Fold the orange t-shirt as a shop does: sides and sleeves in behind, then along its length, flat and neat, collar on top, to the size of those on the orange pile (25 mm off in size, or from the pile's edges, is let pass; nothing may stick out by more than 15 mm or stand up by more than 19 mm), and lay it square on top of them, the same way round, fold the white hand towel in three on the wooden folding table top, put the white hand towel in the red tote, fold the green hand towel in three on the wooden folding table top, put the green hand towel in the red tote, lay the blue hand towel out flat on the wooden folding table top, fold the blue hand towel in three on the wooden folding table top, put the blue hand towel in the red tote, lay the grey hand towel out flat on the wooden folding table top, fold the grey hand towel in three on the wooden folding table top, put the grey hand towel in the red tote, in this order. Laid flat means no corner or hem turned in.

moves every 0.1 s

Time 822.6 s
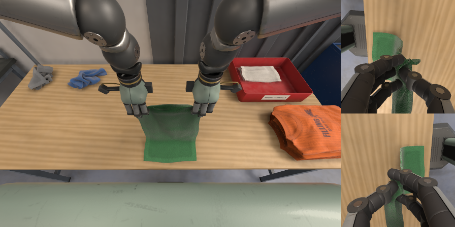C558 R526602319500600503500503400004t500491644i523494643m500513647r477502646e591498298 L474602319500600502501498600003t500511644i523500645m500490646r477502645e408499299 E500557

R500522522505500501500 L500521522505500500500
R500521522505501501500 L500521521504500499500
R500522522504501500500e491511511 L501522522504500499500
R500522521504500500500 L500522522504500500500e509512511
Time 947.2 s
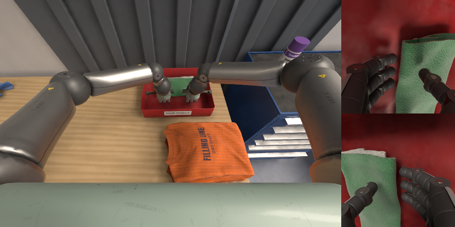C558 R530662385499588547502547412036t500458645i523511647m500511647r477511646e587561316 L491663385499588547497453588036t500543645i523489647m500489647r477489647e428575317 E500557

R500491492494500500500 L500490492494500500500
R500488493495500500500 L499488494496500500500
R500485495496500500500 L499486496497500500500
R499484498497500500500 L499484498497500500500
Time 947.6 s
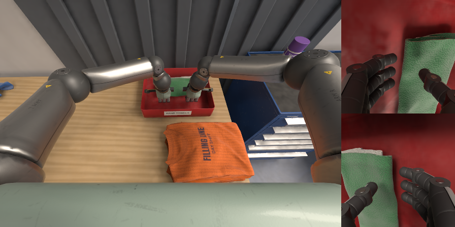C558 R530658382499592540502540409036t500458645i523511647m500511647r477511646e587558316 L491658382499591541497459591036t500543645i523489647m500489647r477489647e428573318 E500557

R499483501498500500500 L500483500497500500500
R500484502498500499500e494489503 L500484502498500500500
R500484503 L499484504498500500500e506487504
R499483504499500500500 L499484504e505489503
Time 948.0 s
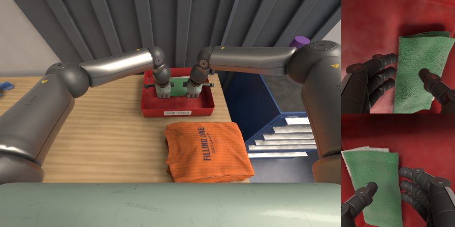C558 R530651383499593538502538407036t500458645i523511647m500511647r477511646e586553317 L490651383499593537497463593036t500543645i523489647m500489647r477489647e429568319 E500557

R499484504499500500500 L500483505499500500500e504491502
R500485504499500500500 L500485503e505493502
R500484505499500500500 L499484504499500500500e507491503
R500484505498500500500 L499484504
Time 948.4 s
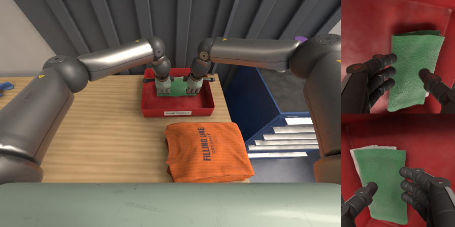C558 R530645385499593536502536407036t500458645i523511647m500511647r477511646e585550317 L490645385499593536497464593036t500543645i523489647m500489647r477489647e430564320 E500557

R499485504 L500485504499500500500
R499486504499500500500 L500486504499500500500
R500488503 L500488503499500500500
R500490502 L499490502e506491502
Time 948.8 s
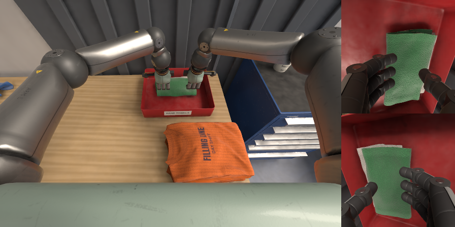C558 R530639387499594534502534406036t500458645i523511647m500511647r477511646e584547318 L491639387500594534497466594036t500543645i523489647m500489647r477489647e432561321 E500557

R499493501 L499493501e506492502
L499497500500500500500
hold
hold
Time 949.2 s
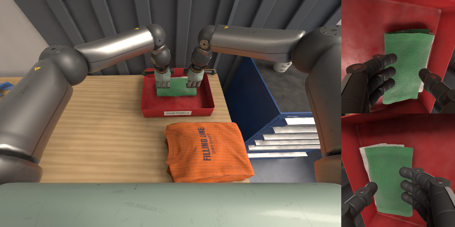C558 R530638388499594534502534406036t500458645i523511647m500511647r477511646e584546318 L490638388499594534497466594036t500543645i523489647m500489647r477489647e432559321 E500557

R503494488498500500500t500513500i500517500m500516500r500517500 L493494489498500500500t500487500i500483500m500484500r500484500e493491500
R506488477496500500500t500512500i500518500m500518500r500518500 L486488478497500500500t500488500m500482500r500482500e482481499
R508483470495500499500 L481483471496500500500i500485500e476471498
R509482466494500499500m500507500e505495499 L478482466494500500500e477466496
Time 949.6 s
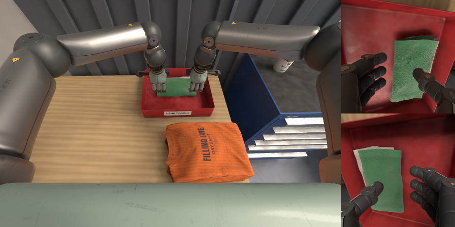C558 R532634380499595530502530405042t500467645i523527647m500527647r477527647e588543316 L485634381500595531497469595042t500533645i523474647m500473647r477474647e425551321 E500557

R510483463493500500500t500502500e516491493 L475482464492500500500e476464493
R511483463493500501500e517482491 L474483464492500500500e477464491
R512486461494500500500e516480490 L472486461493500500500e475464488
R511490461495500499500e514480490 L472490460494500500500e473472486
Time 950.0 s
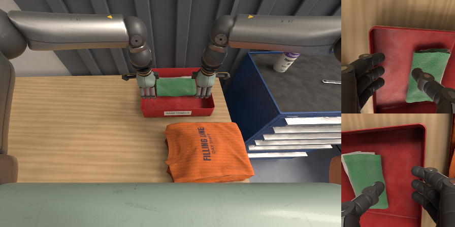C558 R537626362500598520502520402042t500469645i523529647m500529647r477529646e596536312 L473626363499598520497480598043t500531645i523471647m500471647r477471647e413535317 E500557

R511494460495500499500e514483489 L471494460495500500500e470484485
R511497461496500500500e516489489 L470497460496500500500e471485483
R512499461496500500500e515488488 L470499459496500500500e470488482
R512500462496500500500e514489488 L472500460496500500500e470496482
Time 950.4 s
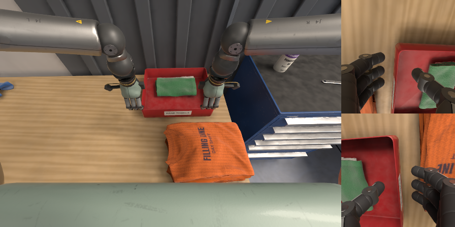C558 R543626345500599515502515401042t500469645i523529647m500529647r477529646e604530307 L460626346500599515497485599043t500531645i523471647m500471647r477471647e399528309 E500557

R512501463496500500500e514495489 L472501462496500500500e471501482
R511501465496500500500 L474500465497500500500
R509500470 L478500469497500500500
R507500476498500500500 L482501474
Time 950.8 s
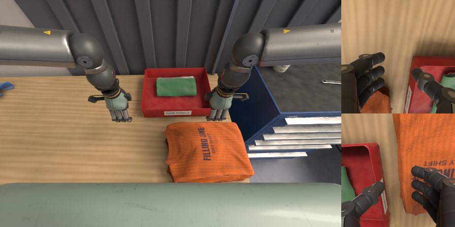C558 R546626333500599511502511401042t500469645i523529647m500529647r477529646e611529302 L450626333500599511497489599043t500531645i523471647m500471647r477471647e387528301 E500557

R505500486 L489500485
L496499495499500500500
hold
hold
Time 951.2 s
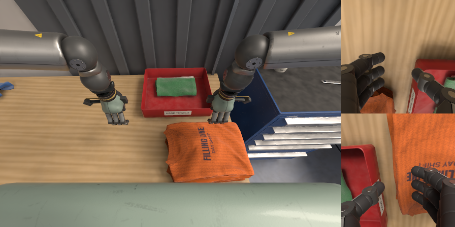C558 R548626329500600510502510400042t500469645i523529647m500529647r477529646e612529301 L448626329500600510497490599043t500531645i523471647m500471647r477471647e384529298 E500557

R500499499
hold
R499498498 L501499498
hold
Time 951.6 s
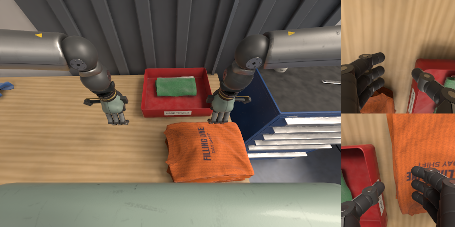C558 R547626329500600510502510400042t500469645i523529647m500529647r477529646e612529301 L448626329500600510497490600043t500531645i523471647m500471647r477471647e384529298 E500557

hold
hold
B500501500
B500504500
B500508500
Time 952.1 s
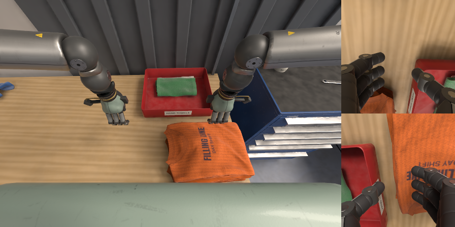C558 R547626329500600510502510400042t500469645i523529647m500529647r477529646e612529301 L448626329500600510497490600043t500531645i523471647m500471647r477471647e384529298 E500557

B501513500
B501518500
R498499499 B501522500
B501525500
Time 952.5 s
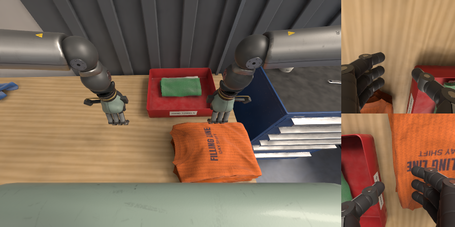C558 R547626329500600510502510400042t500469645i523529647m500529647r477529646e613529300 L448626329500600510497490600043t500531645i523471647m500471647r477471647e385529298 E500557

B502530501
B502534501
B502537500
B502541500
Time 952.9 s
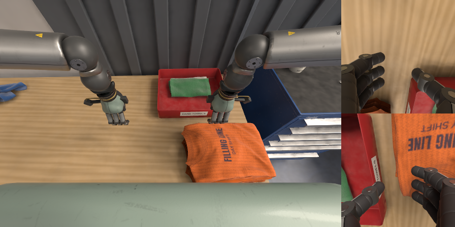C558 R547626329500600510502510400042t500469645i523529647m500529647r477529646e614529300 L448626329500600510497490600043t500531645i523471647m500471647r477471647e386529298 E500557

B503545501
B503548501
B503551500
B503555500
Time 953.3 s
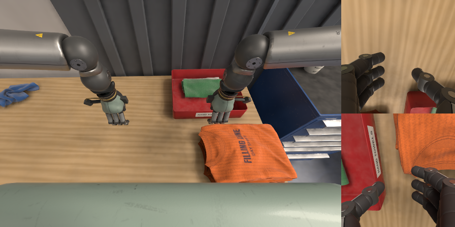C558 R547626329500600510502510400042t500469645i523529647m500529647r477529646e615529300 L448626329500600510497490600043t500531645i523471647m500471647r477471647e387529298 E500557

B503558501
B503561501
B503563501
B503565501
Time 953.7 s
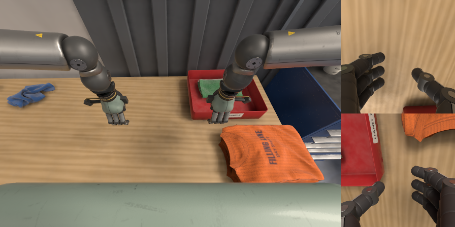C558 R547626329500600510502510400042t500469645i523529647m500529647r477529646e616529300 L448626329500600510497490600043t500531645i523471647m500471647r477471647e387529298 E500557

B504567501
B504570500
B504570500
B504572501
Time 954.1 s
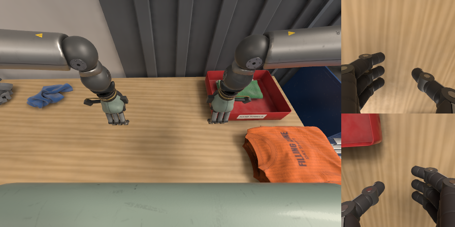C558 R547626329500600510502510400042t500469645i523529647m500529647r477529646e616529300 L448626329500600510497490600043t500531645i523471647m500471647r477471647e388529298 E500557

B504573501
B504574501
B504574501
B504576501
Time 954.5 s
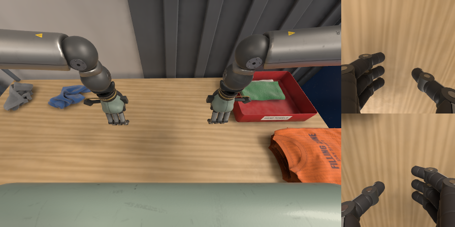C558 R547626329500600510502510400042t500469645i523529647m500529647r477529646e612529301 L448626329500600510497490600043t500531645i523471647m500471647r477471647e384529298 E500557

B504575500
B504574501
B504574501
B504573501
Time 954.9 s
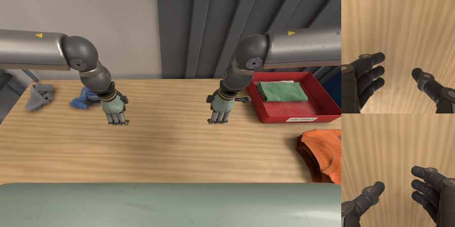C558 R547626329500600510502510400042t500469645i523529647m500529647r477529646e616529300 L448626329500600510497490600043t500531645i523471647m500471647r477471647e388529298 E500557

B504572501
B503571501
L501499499 B503571501
B504569500
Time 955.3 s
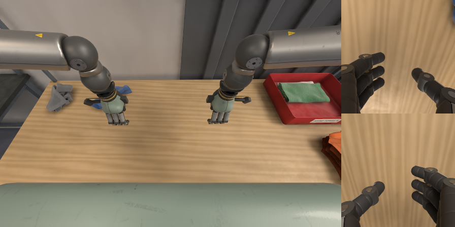C558 R547626329500600510502510400042t500469645i523529647m500529647r477529646e616529300 L448626329500600510497490600043t500531645i523471647m500471647r477471647e388529298 E500557

B504566500
B504565501
B503563501
B503560501
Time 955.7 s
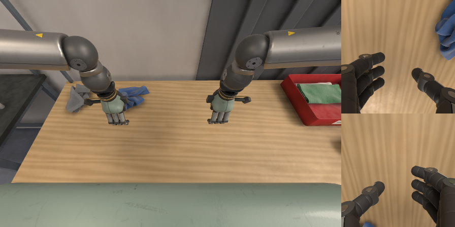C558 R548626329500600510502510400042t500469645i523529647m500529647r477529646e616529300 L448626329500600510497490600043t500531645i523471647m500471647r477471647e387529298 E500557

B503556500
B503554501
B503550501
B503548501
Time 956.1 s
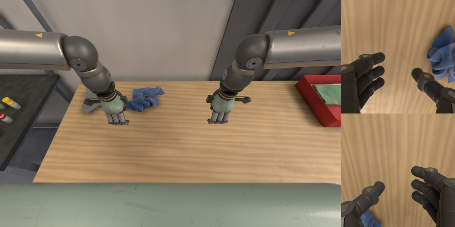C558 R548626329500600510502510400042t500469645i523529647m500529647r477529646e615529300 L448626329500600510497490600043t500531645i523471647m500471647r477471647e387529298 E500557

B502545500
B502540500
B502536500
B502533500
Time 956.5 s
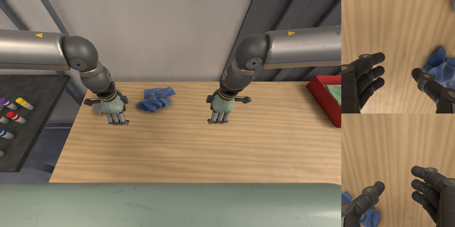C558 R548626329500600510502510400042t500469645i523529647m500529647r477529646e613529301 L448626329500600510497490600043t500531645i523471647m500471647r477471647e384529298 E500557

B501529500
B501525501
B501520501
B501516500
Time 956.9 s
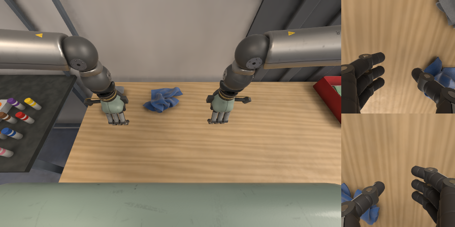C558 R548626329500600510502510400042t500469645i523529647m500529647r477529646e614529301 L448626329500600510497490600043t500531645i523471647m500471647r477471647e385529298 E500557

B501512500
B501508500
hold
hold
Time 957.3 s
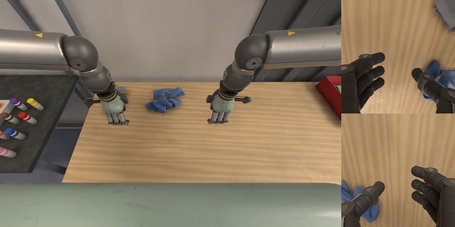C558 R548626329500600510502510400042t500469645i523529647m500529647r477529646e613529301 L448626329500600510497490600043t500531645i523471647m500471647r477471647e384529298 E500557

hold
hold
hold
hold
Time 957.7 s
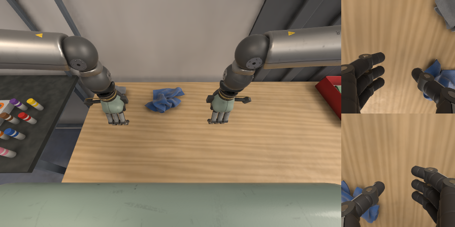C558 R547626329500600510502510400042t500469645i523529647m500529647r477529646e612529301 L448626329500600510497490600043t500531645i523471647m500471647r477471647e384529298 E500557

hold
B507500501
B517500503
B525500505
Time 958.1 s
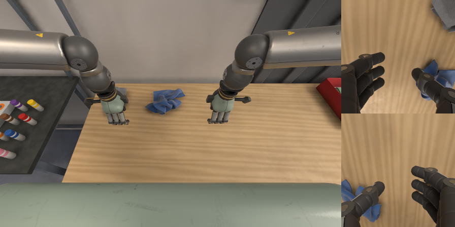C557 R547626330500599510502510401042t500469645i523529647m500529647r477529646e612529301 L448626330500599510497490599043t500531645i523471647m500471647r477471647e384529299 E500557

B525500505
B517500503
hold
hold
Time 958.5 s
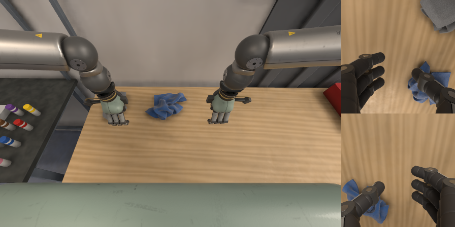C558 R547627328500600509502509400042t500469645i523529647m500529647r477529646e612528297 L448627328500600509497491600043t500531645i523471647m500471647r477471647e384528295 E500557

hold
hold
hold
hold
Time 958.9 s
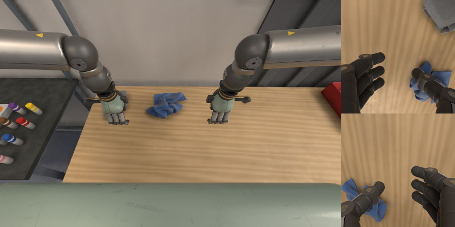C558 R547626330500600510502510400042t500469645i523529647m500529647r477529646e612529301 L448626330500600510497490599043t500531645i523471647m500471647r477471647e384529299 E500557

hold
hold
hold
R500499499i500499500m500499500 L501499499i500501500m500501500r500501500
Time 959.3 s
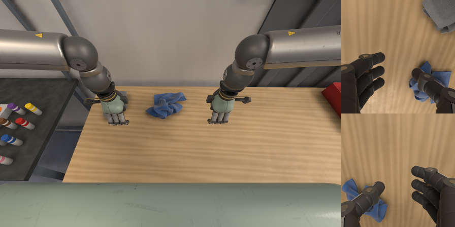C558 R547626329500600510502510400042t500469645i523529647m500529647r477529646e612529301 L448626329500600510497490599043t500531645i523471647m500471647r477471647e384529298 E500557

R497501507500503500500t500504500i500496500m500496500r500496500 L504501507t500496500i500505500m500504500r500504500
R494503514500507501500t500505500i500495500m500495500r500495500 L509503515t500495500m500505500r500505500
R492504519500512501500t500505500i500495500m500495500r500495500 L512504521500501500500t500497499i500502499m500502499r500501499
R492504521501515501500t500501500i500499500m500499500r500499500 L514504524t500493498i500504499m500504499r500504499
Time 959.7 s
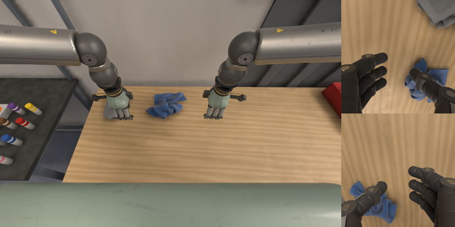C558 R545627335500600510492509401034t500473645i523525647m500524647r477525646e609530303 L451628335500600509498491600035t500527645i523475647m500474647r477475646e388529302 E500557

R491504523501515502500t500506498i500497499m500497499r500498499 L515504525501501500500t500499500i500501500m500501500r500501500
R490504524501516502500t500501500i500499500m500499500r500500501 L516504526t500496499i500503499m500502500r500503500
R489504525501516502500t500505499i500497500m500497500r500498500 L516504528502501500500t500492498i500505499m500504499r500504499
R489504525501516502500t500508498i500495499m500495499r500495499 L516504528t500501500i500499500m500500501r500500501
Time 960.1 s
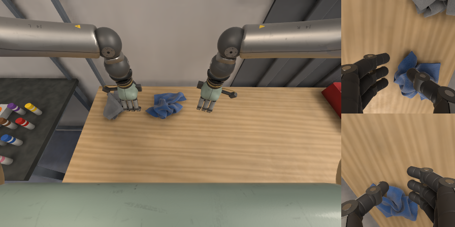C558 R540630347500599511465510407027t500477644i523522646m500522646r477523647e603532308 L459630349500599511499489599026t500521643i523479646m500478646r477478646e397531309 E500557

R490504525501516502500t500500501i500499500m500499500r500499500 L516504527i500498501m500499501r500499501e525501514
R490505525501515501500i500501500m500502500 L516504527t500504502
R489505525501515502500 L516505527501501500500
R488506524501516502500e478507511 L515507526
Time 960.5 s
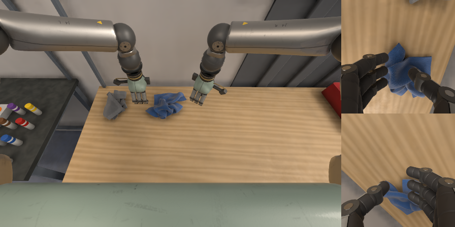C558 R536632358500599511444509418028t500477645i523522646m500522646r477522647e595536313 L466632361500599511500489599031t500525645i523476647m500476647r477476647e408532314 E500557

R487508523501516502500e476507511 L513509525501499500500
R486510522501516502500t500499500 L512510523500498500500
R486512521501516502500 L512512521500497500500
R485512521501516502500 L512512520500497500500
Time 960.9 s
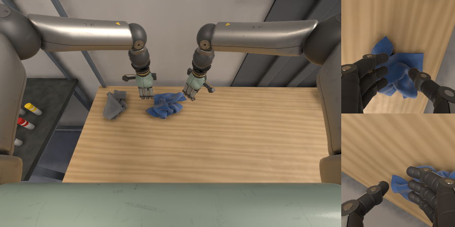C558 R530637369500599512425508434029t500476645i523522646m500523646r477523647e585539317 L471637371500599511497489599032t500525645i523476647m500476647r477476647e419536318 E500557

R485513521500515502500 L511513520499497500500
R485513521500515502500 L511513520499497500500
R486512519501516502500 L510512519499497499500
R486511517501516502500 L510511518500497499500
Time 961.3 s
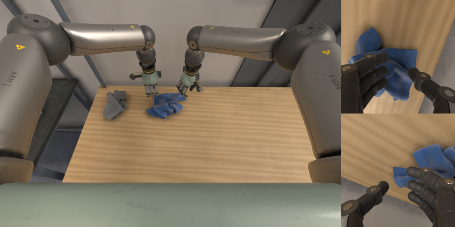C558 R524643377500599512413506451029t500476645i523522646m500523646r477523647e574546320 L476643379500600508493492599032t500525645i523476647m500476647r477476647e430542321 E500557

R488509515500512501500 L509509515500498500500
R490508512500509501500 L508507511500499500500
R495504507 L504504506
hold
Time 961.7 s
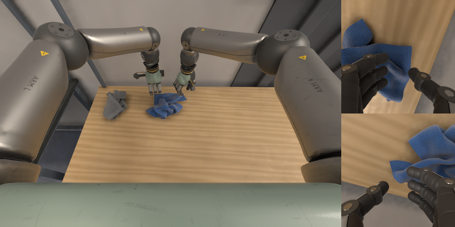C558 R520646383500599512407504464029t500476645i523522646m500523646r477523647e565550321 L479646385500600508491492599032t500525645i523476647m500476647r477476647e439546322 E500557

R500498499501500500500
hold
R500499498 Lt500501500i500499500m500499500r500499500
L500503500500499500500t500503500i500497500m500497500r500497500
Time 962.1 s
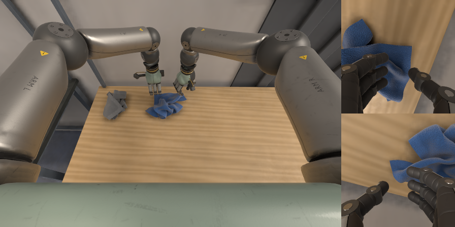C558 R520646383500599512407505464029t500476645i523522646m500523646r477523647e566550321 L479646385500600508491492599032t500526645i523476647m500476647r477476647e438546322 E500557

L500508501
L501513501499499500500
L502516502499498500500
L502517502499498500500
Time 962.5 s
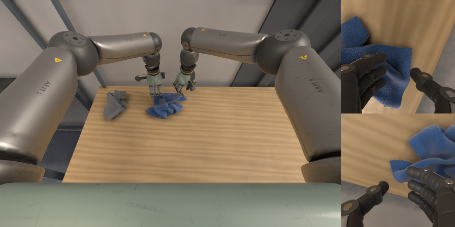C558 R520646383500599512407505464029t500476645i523522646m500523646r477523647e566550321 L479653386500600506488494599037t500528645i523474647m500473647r477474647e443551322 E500557

L501517502499498500500
L500518502499498500500
L501518502500498500500
L501518500
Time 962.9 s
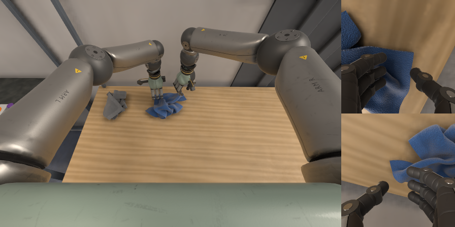C558 R520646383500599512407505464029t500476645i523522646m500523646r477523647e566550321 L480661388500600505485495599037t500528645i523474647m500473647r477474647e450558321 E500557

L500517498
L499513498500500500500
L499509498
L500504497
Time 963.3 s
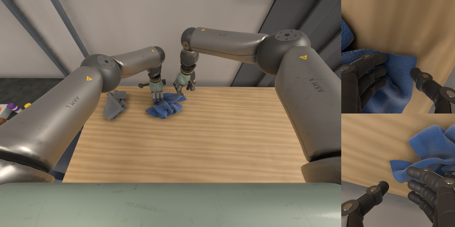C558 R520646383500599512407505464029t500476645i523522646m500523646r477523647e566550321 L480666388500600505485495599037t500528645i523474647m500473647r477474647e454564320 E500557

hold
hold
hold
R500499499 L499501498
Lr500499500
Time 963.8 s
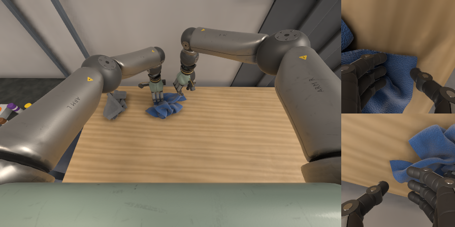C558 R520646383500599512407505464029t500476645i523522646m500523646r477523647e566550321 L480667388500600505485495599037t500528645i523474647m500473647r477474646e454564320 E500557

L499501497
hold
L499502497r500499501
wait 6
Lr500498502
hold
hold
Lt500496500i500504500m500504500r500503501
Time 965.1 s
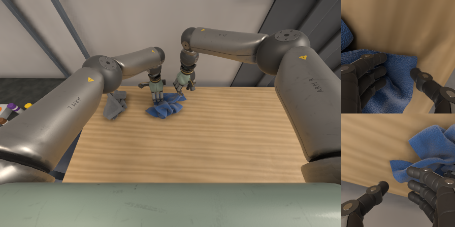C558 R520646383500599512407505464029t500476645i523522646m500523646r477523647e566550322 L480667389500600505486495599037t500528645i523474647m500473647r477474647e454564320 E500557

Lt500494500i500505500m500506500r500505500
Li500505500r500506500
Lt500494500i500505500m500506500r500506500
Lt500494500i500505500m500506500r500505500
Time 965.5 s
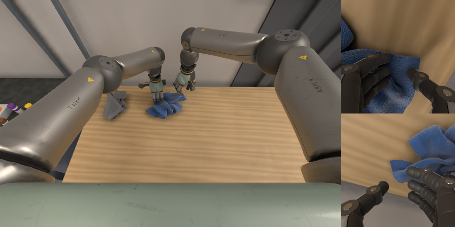C558 R520646383500599512407505464029t500476645i523522646m500523646r477523647e565550322 L480667388500600505486495599026t500522645i523479647m500479647r477478646e454564320 E500557

Lt500494500i500505500m500506500r500505500
Lt500494500i500506500m500506500r500505500
Lt500494500i500506500m500506500
Lt500494500i500506500m500506500r500504501
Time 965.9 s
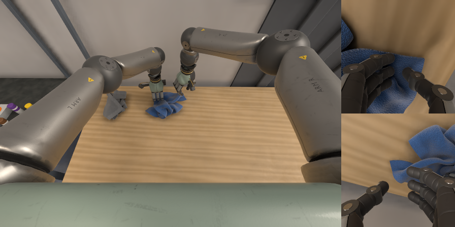C558 R520646383500599512407505464029t500476645i523522646m500523646r477523647e565550322 L480667388500600505486495599012t500516645i523485647m500487647r477484646e454564320 E500557

Lt500494500i500506500m500506500r500503501
Lt500494500i500506500m500506500r500504501
Lt500494500i500506500m500506500r500504501
Lt500494499i500506499m500506499r500504500
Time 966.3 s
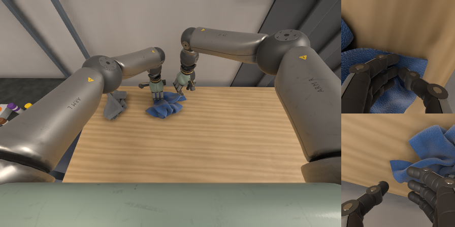C558 R520646383500599512407505464029t500476645i523522646m500523646r477523647e565550322 L480667388500600505486495599000t500509645i523493647m500493648r477489646e454564320 E500557

Lt500494499i500506499m500507499r500505500
Lt500494499i500506499r500504500
Li500504500r500504501
Lt500494499r500504500
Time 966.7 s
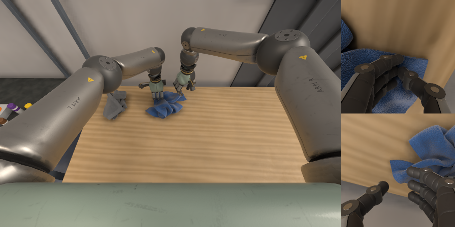C558 R520646383500599512407505464029t500476645i523522646m500523646r477523647e566550322 L480667388500600505486495599000t500507646i523499646m500494649r477493646e454564320 E500557

L498501497r500504500
L498502497r500504500
Lr500504500
hold
Lt500493497i500501499r500499500
